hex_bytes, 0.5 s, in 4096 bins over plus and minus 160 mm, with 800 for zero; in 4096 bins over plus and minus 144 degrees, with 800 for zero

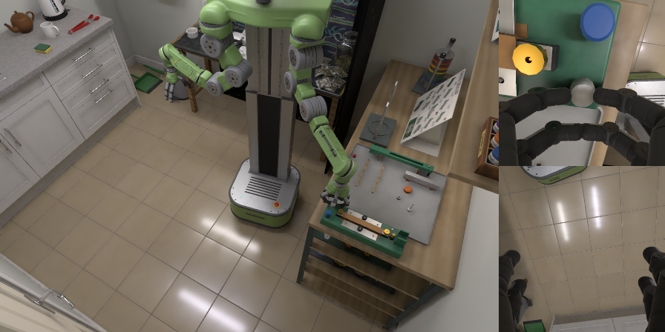R -448 1198 1486, 0 100 0, -61 0 -79, 126, tips 18 -74 147, 18 74 147, -18 74 147, -18 -74 147. L 338 1283 788, 0 100 0, -92 0 38, 19, tips 19 17 131, 18 -18 131, -18 -5 125, -18 6 125. Base. Camera 1341, -3 79 62, 100 4 0

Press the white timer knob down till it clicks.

8058047FE8008008000008008008008008008008008008008008008008097F47D5800800800F7C8018C488C8006E78DD8006FB8A08009088A1800800800
